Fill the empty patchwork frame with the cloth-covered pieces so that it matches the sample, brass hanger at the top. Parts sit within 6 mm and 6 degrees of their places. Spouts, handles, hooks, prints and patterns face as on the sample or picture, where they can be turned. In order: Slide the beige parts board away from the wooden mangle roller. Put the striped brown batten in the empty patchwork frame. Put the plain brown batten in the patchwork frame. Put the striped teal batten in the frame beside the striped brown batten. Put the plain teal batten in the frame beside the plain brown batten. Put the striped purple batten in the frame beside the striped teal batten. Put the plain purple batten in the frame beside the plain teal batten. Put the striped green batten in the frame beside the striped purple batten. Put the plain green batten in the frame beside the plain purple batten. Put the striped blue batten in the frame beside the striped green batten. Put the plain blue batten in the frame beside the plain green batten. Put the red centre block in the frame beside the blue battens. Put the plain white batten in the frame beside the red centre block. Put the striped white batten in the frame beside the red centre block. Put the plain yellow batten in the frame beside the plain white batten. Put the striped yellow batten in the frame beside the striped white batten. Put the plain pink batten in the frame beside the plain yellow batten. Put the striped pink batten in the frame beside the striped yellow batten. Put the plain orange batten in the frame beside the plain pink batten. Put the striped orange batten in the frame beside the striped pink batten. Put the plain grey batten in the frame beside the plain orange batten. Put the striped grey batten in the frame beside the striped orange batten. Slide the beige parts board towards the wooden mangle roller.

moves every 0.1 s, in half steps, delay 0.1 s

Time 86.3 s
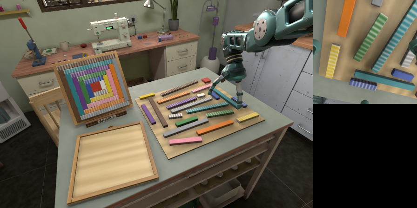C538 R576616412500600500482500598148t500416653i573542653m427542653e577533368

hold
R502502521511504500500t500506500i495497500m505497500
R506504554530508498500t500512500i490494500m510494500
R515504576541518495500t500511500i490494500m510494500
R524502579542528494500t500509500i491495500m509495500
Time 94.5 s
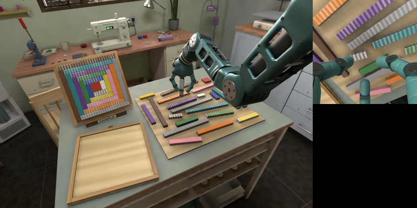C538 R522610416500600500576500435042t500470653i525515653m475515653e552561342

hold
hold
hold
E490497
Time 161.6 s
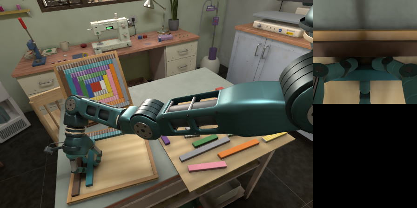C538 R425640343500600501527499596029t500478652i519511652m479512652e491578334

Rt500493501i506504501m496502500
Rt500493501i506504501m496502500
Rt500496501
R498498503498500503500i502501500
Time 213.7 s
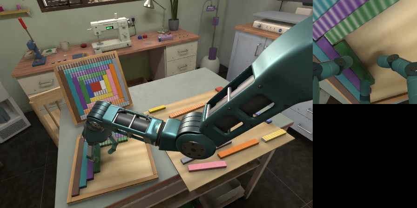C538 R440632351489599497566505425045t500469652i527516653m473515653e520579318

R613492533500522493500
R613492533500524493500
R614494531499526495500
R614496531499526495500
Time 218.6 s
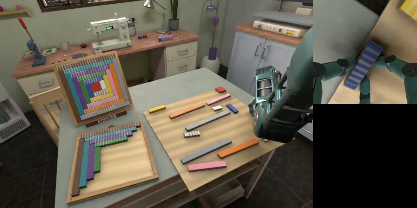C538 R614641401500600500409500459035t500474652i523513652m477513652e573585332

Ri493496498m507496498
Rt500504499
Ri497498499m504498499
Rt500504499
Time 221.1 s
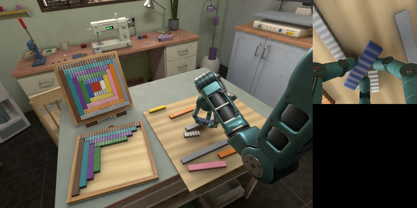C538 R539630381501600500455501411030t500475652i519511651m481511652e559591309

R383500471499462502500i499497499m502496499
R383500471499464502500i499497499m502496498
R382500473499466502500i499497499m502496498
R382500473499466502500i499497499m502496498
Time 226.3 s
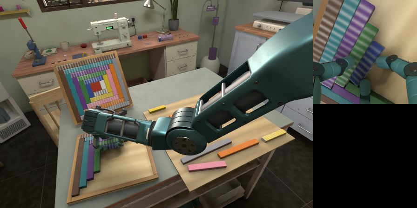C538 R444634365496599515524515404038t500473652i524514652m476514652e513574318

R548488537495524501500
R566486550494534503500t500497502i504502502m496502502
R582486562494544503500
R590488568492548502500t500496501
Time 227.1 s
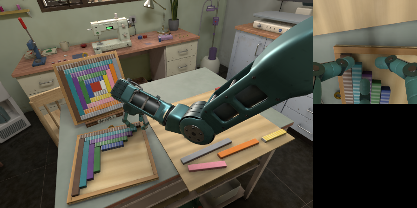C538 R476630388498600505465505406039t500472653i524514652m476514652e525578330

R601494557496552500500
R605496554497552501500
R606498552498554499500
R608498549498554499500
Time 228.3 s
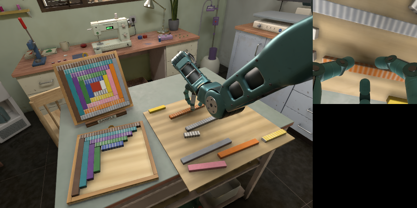C538 R543628414500600500400500494039t500472653i524514652m476514652e546576350

R616500523500554500500
R616498519501554498500
R615500516499554497500
R613500513498554499500
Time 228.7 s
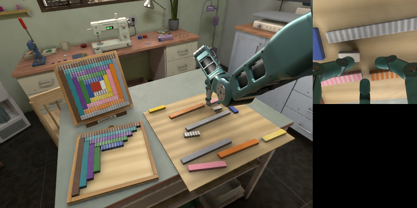C538 R564628418500600501404500528039t500472653i524514652m476514652e554573356

R605500510500550500500
R595498507500544500500
R574498504501534498500
R550498501501524498500
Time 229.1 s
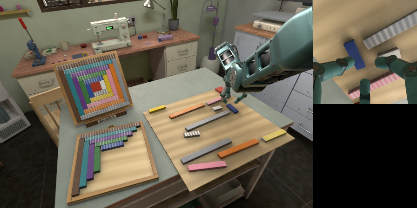C538 R585628420500600500419500558039t500472653i524514652m476514652e565567363

R523500500500512500500
R507500500500504500500
R500500500
hold
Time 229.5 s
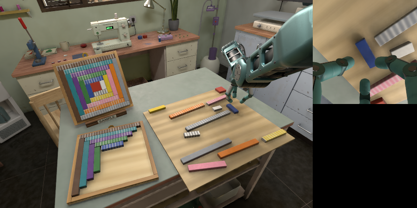C538 R589628420500600501424500565039t500472653i524514652m476514652e569564366

hold
hold
R501524498500502500500
R502548497498504499500
R503558499498504499500
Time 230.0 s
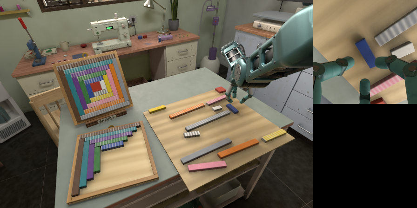C538 R589630420500600501424500565039t500472653i524514652m476514652e569564366

R502550501500502500500
R500536500
R498522499
R498510499
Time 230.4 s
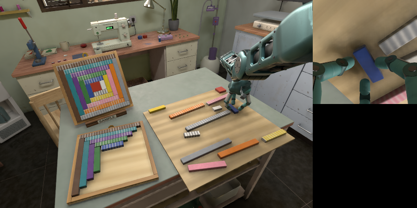C538 R590640420500600500425500566039t500472653i524514652m476514652e569559370

hold
hold
Rt500503500i498499500m502499500
Rt500505500i496498500m504498500
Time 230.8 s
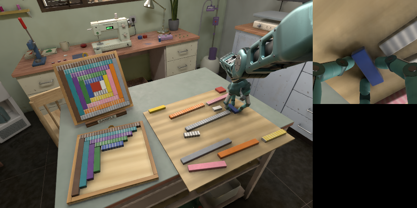C538 R590641419500600500425500566039t500472652i524514652m476514652e569558370

Rt500505500
Rt500505500i496498500m504498500
R500502500t500500499i501500500m504498500
Rt500503499i497498499m503498499
Rt500505498i493496497m506497497
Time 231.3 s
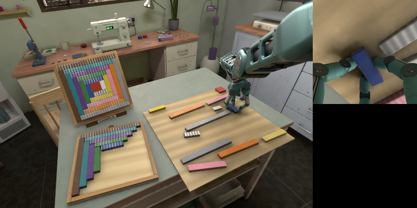C538 R590641420500600500425500566032t500476652i522513653m479512653e569558371

hold
Rm505497498
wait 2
R502474501
R498450499
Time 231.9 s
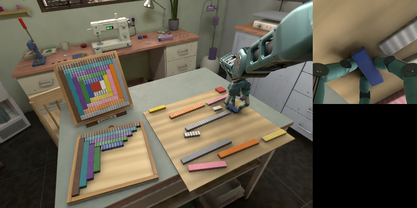C538 R590641419500600500425500566029t500478652i522512652m481511652e569559370

R485454494500492500500
R468476484500482500500
R443490474500470500500i493496498
R423492465500460500500
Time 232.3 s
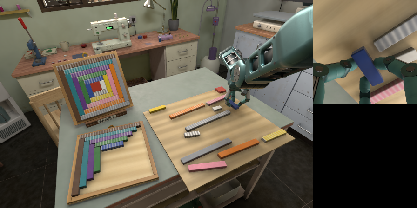C538 R587633418500600500421500562029t500478652i522512652m481511652e567566364

R407492457500450500500m505498498
R398490452500442500500m505498498
R395492450500438500500m505498498
R396494451500438500500m505498498
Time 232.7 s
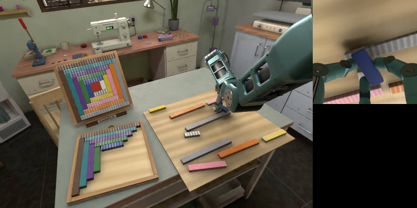C538 R569632410500600500405500532029t500478652i521512652m481511652e558577350

R398496452500438500500m505499498
R399496455499438502500m505499498
R401498456499438502500t500504499m505499499
R401498456499438502500m504499499
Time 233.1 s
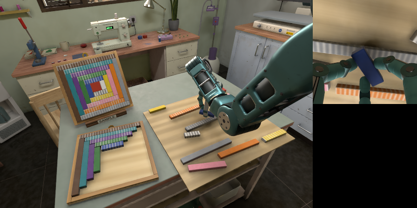C538 R548630400500600500401501489029t500478652i522512652m481511652e551584336

R403498455500438500500m505499499
R403498455500438500500m505499498
R405500456499438502500i492497497m505499498
R405500456499438502500i492497497m505499498
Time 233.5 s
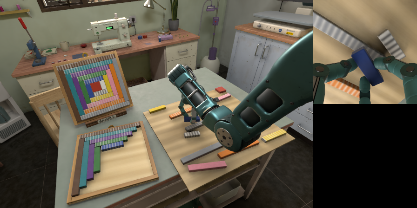C538 R528630391501600500415501447029t500478652i522512653m481511652e547587327

R405500456499438502500i492497497m505499498
R405500456499438502500i492497497m505499498
R402500457499438502500i492497497m505500498
R402500454499438502500i492497497m505500498
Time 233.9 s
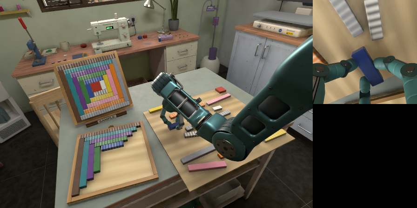C538 R509630382501600500446500416029t500478652i522512652m481511652e544587322

R400500453499438502500i492497497m505500499
R400500453499438502500i492497497m505500499
R397500454500438500500i492497497m505500499
R395500453499438502500i492497497m505500498
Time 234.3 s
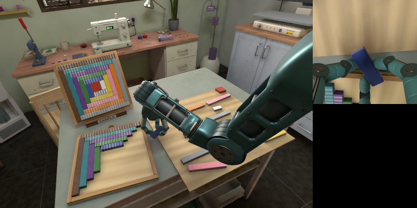C538 R488630373501600500488500401029t500478652i521512652m481511652e539587319

R394500452499440502500i492497497m505500498
R395500450499442502500i492497497m505500498
R395498450499442502500i492497497m505500499
R395498453499444502500i492497497m505500499
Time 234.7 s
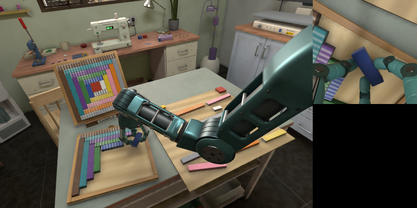C538 R464630362501600500535500406029t500478652i521512652m481511652e528583318

R402500457501448503500i492497497m505500499
R414500461499456502500i492497497m505500499
R435500469499466502500i492497497m505500499
R455498478499478502500i492497497m505500498
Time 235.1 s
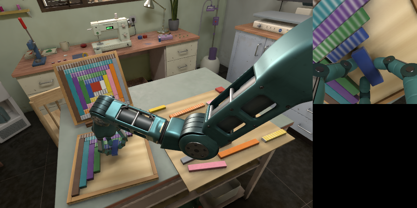C538 R447630354501600500563500422029t500478652i521512652m481511652e519578318

R478500490499488502500i492497497m505500498
Ri492497497m505500498
Ri492497497m505500499
Ri492497497m505500499
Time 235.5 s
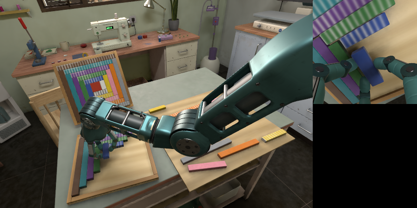C538 R440630351501600500571499429029t500478652i521512652m481511652e515576318

Ri492497497m505500499
Ri492498497m505500499
R500512500i492498497m505500498
R500530500i492498497m505500498
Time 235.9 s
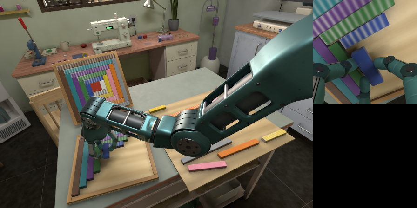C538 R441630351500600500571500429029t500478652i521512652m481511652e516576318

R500542500502500501500i492498497m505500498
R500542500i492498497m505500499
R500532500i491498497m505500499
R499518502i491498497m505500499
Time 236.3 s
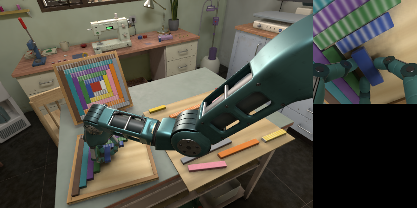C538 R441638351500600500571500429029t500478652i521512652m481511652e516576318

R501508503t500502499i496499498m503500499
Rt500501500i500500501m500500499
Rt500499500i501500500m499500500
R500500500t500498500i501501500m498501500
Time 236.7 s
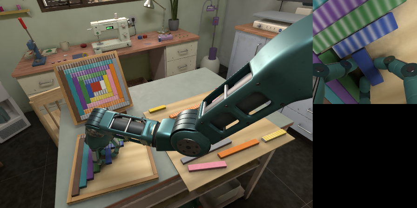C538 R441640351500600500571500429030t500478652i522513652m480511652e516576318

Rt500497500i501501499m498501500
Rt500497500i502501500m497502500
Rt500494500i504502500m496502500
Ri503502500m496502500
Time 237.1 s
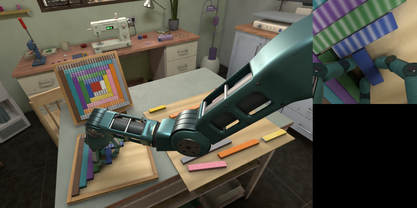C538 R441640351500600500571500429036t500475652i524514652m478513652e516576318

Ri502501500
hold
R500494500498500508500i499500500
R500484500493500524500
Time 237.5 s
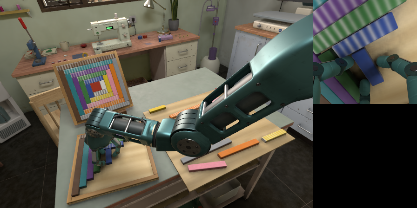C538 R440640351500600500571501429043t500470652i526515652m475515652e517577318

R498480499491500532500
R494484499492500530500
R486490496494500522500
R480498495
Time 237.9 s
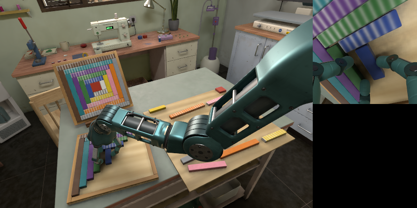C538 R439636351480598495570511429042t500470652i526515652m475515652e525581318

R476500493
R480500495
R488498497
hold
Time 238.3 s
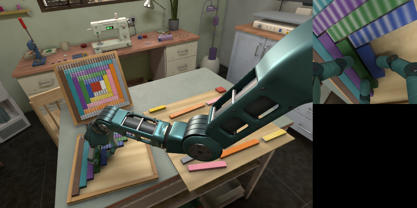C538 R435636350478597494569512429042t500470652i526515652m475515652e522580318

hold
R500500500
hold
R498496499501500494500t500494500i505503500m495503500
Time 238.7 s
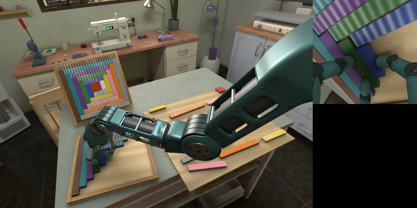C538 R435636350478597494569512429042t500470652i526515652m475515652e522580318

R498488499505500484500t500489500i509505500m491505500
R501478503504502481500
R509470508503502488500m494503500
R522456518501506494500
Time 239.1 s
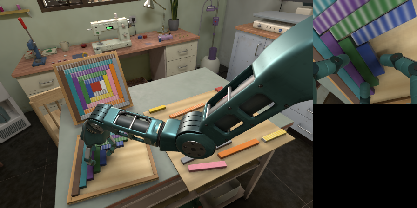C538 R435633350487599496570507429061t500460652i534519653m467519652e518577319

R536440526500508496500
R545426533499510497500
R553416540499514497500
R561416547499516495500
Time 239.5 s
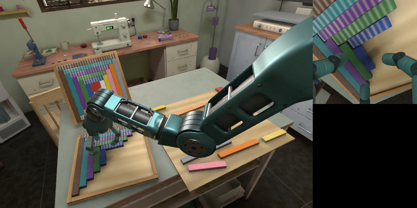C538 R442620356488599498565506425064t500460652i535520653m465520652e521579320

R566418550499518495500
R569424552499518495500
R575428555500520493500
R579434560500522493500
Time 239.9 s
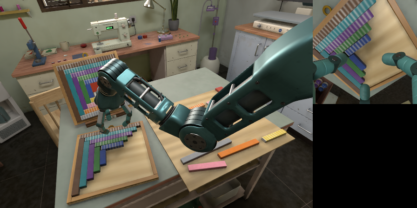C538 R456604366491600498556503417064t500459652i535520653m465520652e522578325

R581442563499526495500
R583450564499526495500
R585456565499528495500
R588464567500528496500
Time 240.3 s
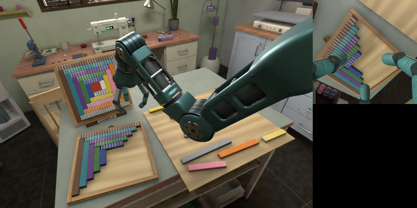C538 R471594377494600499542501409064t500459652i535520653m465520652e524577331

R590470568500528496500
R593476568500530496500
R592480569500530496500
R592486569500530496500
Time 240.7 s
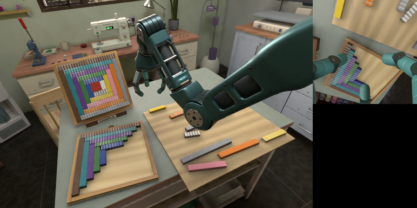C538 R489587391496600499523500403064t500459652i535520653m465520652e528576339

R592488569500530496500
R594492569499530497500
R593494570499530497500
R593494570501530498500
